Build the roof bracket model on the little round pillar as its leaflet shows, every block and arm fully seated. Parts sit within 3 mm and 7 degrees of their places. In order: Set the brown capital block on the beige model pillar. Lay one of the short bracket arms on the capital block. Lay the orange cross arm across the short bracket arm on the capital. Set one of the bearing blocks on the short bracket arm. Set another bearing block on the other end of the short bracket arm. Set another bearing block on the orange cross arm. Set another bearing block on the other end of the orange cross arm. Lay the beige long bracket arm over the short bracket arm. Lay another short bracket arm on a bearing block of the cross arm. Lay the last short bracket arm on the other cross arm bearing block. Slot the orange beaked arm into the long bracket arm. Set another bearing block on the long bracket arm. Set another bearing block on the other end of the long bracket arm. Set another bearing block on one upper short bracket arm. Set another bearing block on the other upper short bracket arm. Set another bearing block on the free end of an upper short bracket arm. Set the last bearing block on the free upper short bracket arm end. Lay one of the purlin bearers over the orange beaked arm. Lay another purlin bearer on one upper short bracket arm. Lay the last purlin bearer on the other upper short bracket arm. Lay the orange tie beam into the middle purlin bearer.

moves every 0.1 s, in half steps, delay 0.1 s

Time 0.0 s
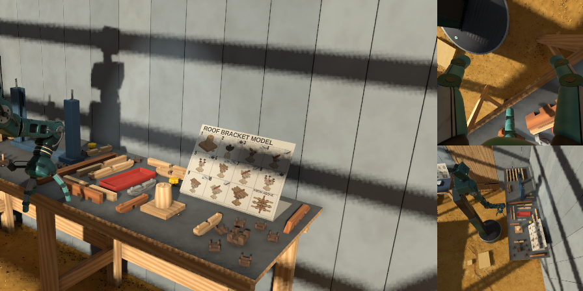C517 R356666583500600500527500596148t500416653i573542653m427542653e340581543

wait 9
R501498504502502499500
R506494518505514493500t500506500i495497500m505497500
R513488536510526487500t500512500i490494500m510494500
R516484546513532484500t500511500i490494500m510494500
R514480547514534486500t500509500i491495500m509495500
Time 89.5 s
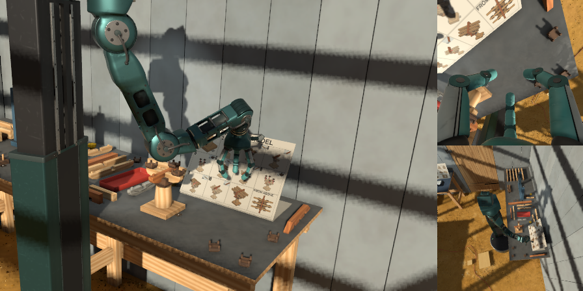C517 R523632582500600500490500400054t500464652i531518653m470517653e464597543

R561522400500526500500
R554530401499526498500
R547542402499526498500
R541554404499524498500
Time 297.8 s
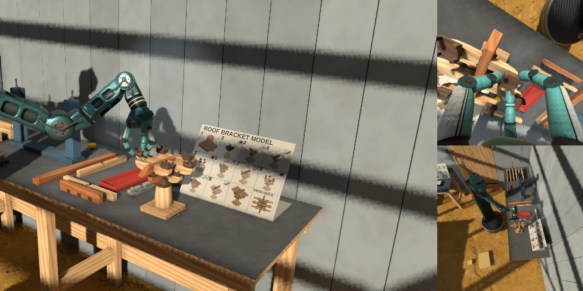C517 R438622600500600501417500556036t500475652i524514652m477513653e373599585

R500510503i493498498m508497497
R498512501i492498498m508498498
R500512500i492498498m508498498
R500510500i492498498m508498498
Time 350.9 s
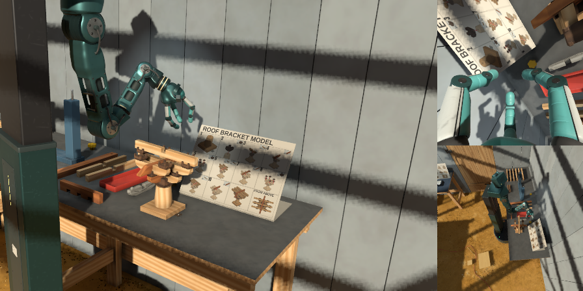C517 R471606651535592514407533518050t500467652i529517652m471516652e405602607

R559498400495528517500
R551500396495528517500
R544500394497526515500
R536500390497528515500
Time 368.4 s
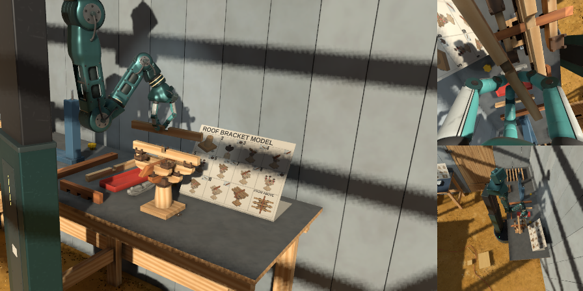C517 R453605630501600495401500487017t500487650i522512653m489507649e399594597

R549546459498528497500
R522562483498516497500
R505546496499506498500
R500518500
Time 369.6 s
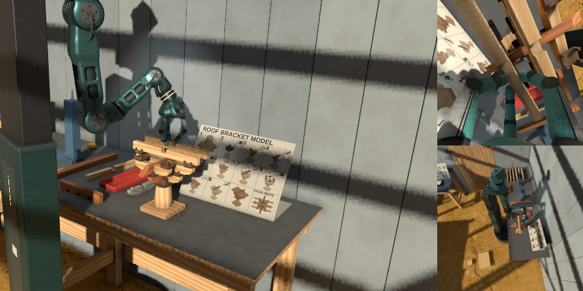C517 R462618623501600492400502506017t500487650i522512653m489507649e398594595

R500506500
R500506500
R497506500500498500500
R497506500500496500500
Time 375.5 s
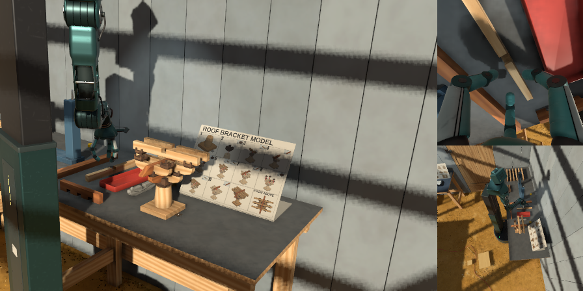C517 R385660685500600499494499400050t500467652i529517652m471517652e392593603

hold
R501516502
R501536502
R503548500
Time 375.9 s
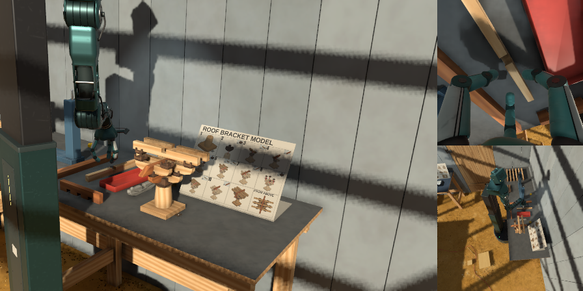C517 R385662685500600499494499400050t500467652i529517652m471517652e392593603

R503546500503500500500
R501540502
R500532500
R500518500
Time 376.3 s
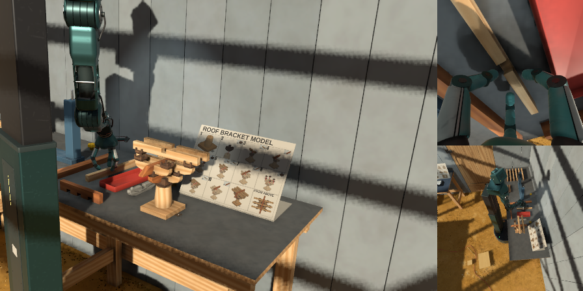C517 R386671685500600500494500400050t500467652i529517652m471517652e392593605

hold
R500500500
hold
Rt500503500i498499500m502499500
Rt500505500i496498500m503498500
Rt500505500
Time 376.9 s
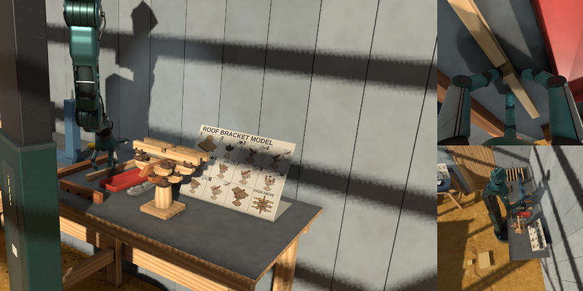C517 R386673685500600501494501400048t500468652i528516652m472516652e392593605

Rt500505500i496498500m503498500
Rt500505500i496498500m503498500
Rt500505500i496498500m503498500
Rt500505500i496498500m503498500
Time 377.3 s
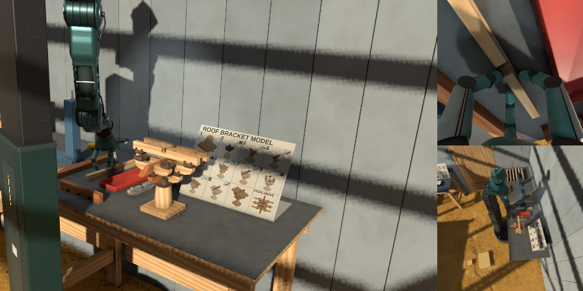C517 R386673685500600501494501400037t500475652i523514652m475514652e392593605

Rt500505500i496498500m503498500
Rt500505500i496498500m503498500
Rt500499500i500500501m503498500
Rt500499500m503498501
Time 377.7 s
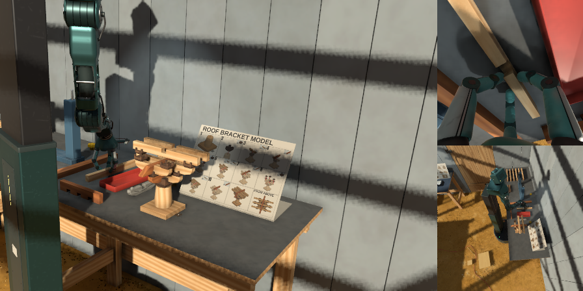C517 R386673685500600501494501400029t500480653i521512653m479512652e392593605

Rm503498501
Ri500500499m504498500
Rm505497500
Rm505497499
Rt500501499i498499499m502499499
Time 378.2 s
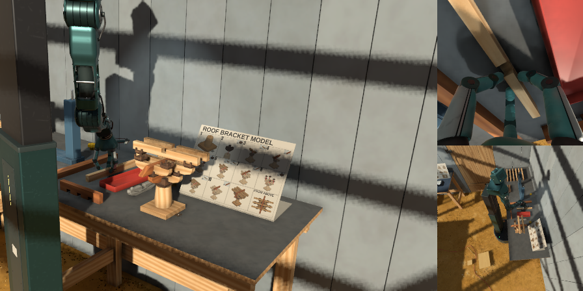C517 R386673685500600501494501400028t500478653i522513653m483510653e392593605

Rt500506498i493496497m506497497
Rt500509496i487493495m510494494
Rt500510496i485491493m513492493
hold
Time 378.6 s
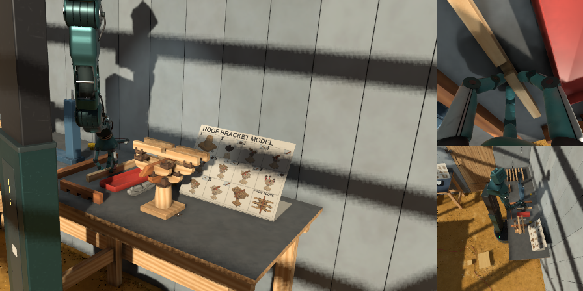C517 R386673685500600501494501400021t500484651i521512652m487507651e392593605

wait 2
Rm508495495
hold
R500496500
R500474500
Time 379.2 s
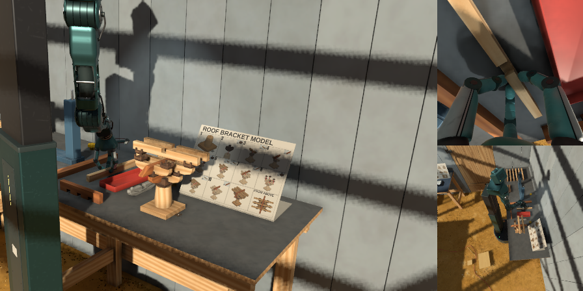C517 R386673685500600501494501400018t500486650i522512652m489506650e392593605

R500450500
R500434500
R500432500
R500438500
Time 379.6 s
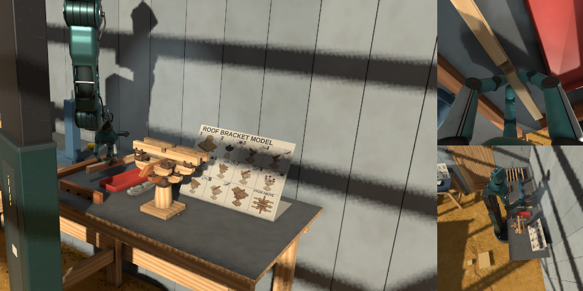C517 R386663685500600501494501400017t500486650i522513653m489506650e392593603

R500450500
R500470500
hold
hold
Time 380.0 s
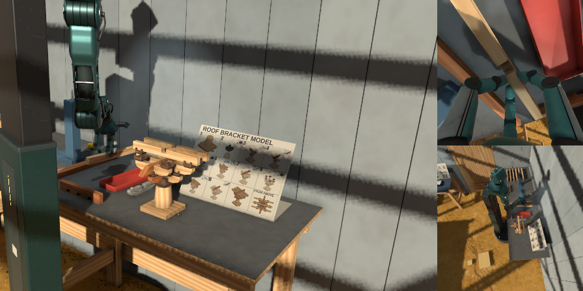C517 R386654685500600501494501400017t500486650i522513653m489506650e392594602

hold
B498500497
B491500490
B481500477
R499498496 B471501464
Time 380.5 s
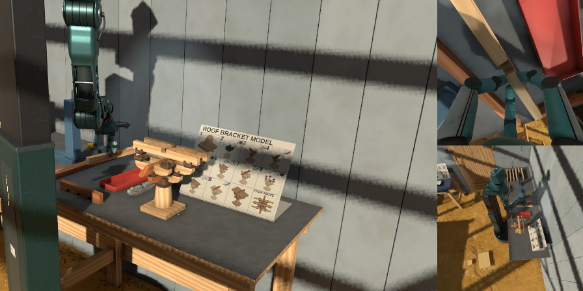C517 R386655684500600500492500400017t500486650i522513653m489506650e391594601

B462502452
B453502443
R499498498 B446503436
R500498500500502500500 B440504427
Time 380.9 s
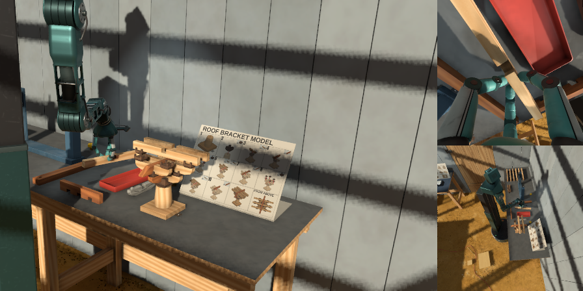C517 R388654671500600500479500402017t500486650i522513653m489506650e383594590

B436505422
B433505420
R498500501 B431505418
B432505418
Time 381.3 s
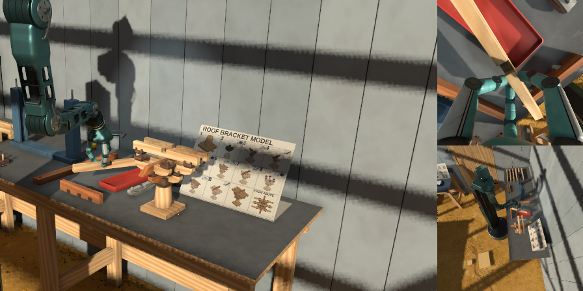C517 R387654651500600500456500410017t500486650i522513653m489506650e364594574

B434505421
B437505425
B442504431
B450503440
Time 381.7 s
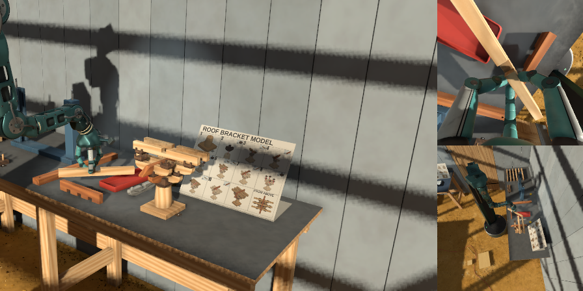C517 R381654632500600501437500422017t500486650i522513653m489506650e341594562

B457503449
B466502459
B475501471
R501500502 B486501485
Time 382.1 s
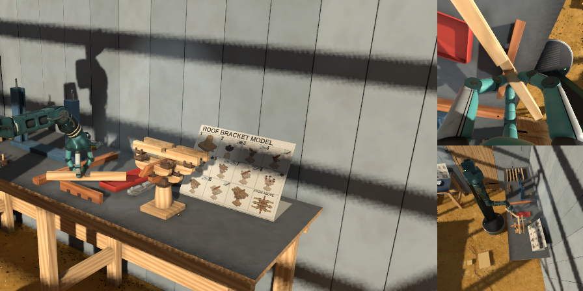C517 R375654621500600500427501432017t500486650i522513653m489506650e325594556

R501500502500498500500
hold
R504502502
hold
